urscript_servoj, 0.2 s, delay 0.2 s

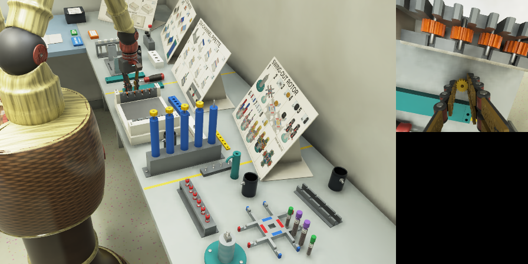R joints -51 39 38 75 0 27 -54, 407 468 21, 0 -1 -100, -96 -28 0, 21. Torso joints 340. Base. Camera 121 -1006 886, 31 75 -59, 93 -36 3
servoj([-0.8944, 0.6880, 0.6716, 1.3049, -0.0075, 0.4760, -0.9486])
rq_move(215)
set_torso([0.340])
set_base([0.000, 0.000, 0.0000])

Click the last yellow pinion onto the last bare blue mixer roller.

servoj([-0.8942, 0.6312, 0.6652, 1.3404, -0.0071, 0.5031, -0.9491])
rq_move(254)
set_base([0.000, 0.000, -0.0001])
